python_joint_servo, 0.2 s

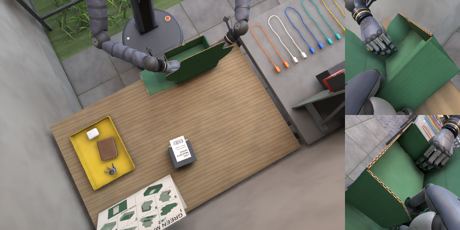R joints 38 27 -39 87 69 -70 -58, 562 -93 19, 22 4 -98, 7 100 5, 0, tips 19 41 123, 23 53 125, 5 51 124, -13 48 121, -27 49 109. L joints 64 40 -79 72 117 -54 -85, 583 140 20, 17 -17 -97, 8 98 -16, 4, tips 17 -41 122, 20 -59 125, 4 -60 125, -12 -61 122, -27 -62 109. Torso joints 676. Base. Camera 928 -303 1174, -14 7 -99, 48 88 0
right.servo_j([0.666, 0.471, -0.682, 1.526, 1.197, -1.214, -1.006])
right.gripper.move(0.000)
right.move_thumb(0.019, 0.041, 0.123)
right.move_index(0.023, 0.053, 0.125)
right.move_middle(0.005, 0.051, 0.124)
right.move_ring(-0.013, 0.048, 0.121)
right.move_little(-0.027, 0.049, 0.109)
left.servo_j([1.109, 0.695, -1.371, 1.264, 2.050, -0.938, -1.478])
left.gripper.move(0.004)
left.move_thumb(0.017, -0.041, 0.122)
left.move_index(0.020, -0.059, 0.125)
left.move_middle(0.004, -0.060, 0.125)
left.move_ring(-0.012, -0.061, 0.122)
left.move_little(-0.027, -0.062, 0.109)
torso.move(0.676)
base.move(0.000, 0.000, 0.000)

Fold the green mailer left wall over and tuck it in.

right.servo_j([0.656, 0.463, -0.695, 1.491, 1.184, -1.204, -1.026])
right.move_thumb(0.019, 0.067, 0.110)
right.move_index(0.020, 0.037, 0.118)
right.move_middle(0.005, 0.045, 0.121)
right.move_ring(-0.012, 0.044, 0.119)
left.servo_j([1.109, 0.692, -1.377, 1.253, 2.046, -0.943, -1.470])
left.gripper.move(0.000)
left.move_thumb(0.026, -0.064, 0.111)
left.move_index(0.020, -0.042, 0.118)
left.move_middle(0.004, -0.054, 0.122)
left.move_ring(-0.012, -0.057, 0.120)
left.move_little(-0.028, -0.059, 0.108)
torso.move(0.675)
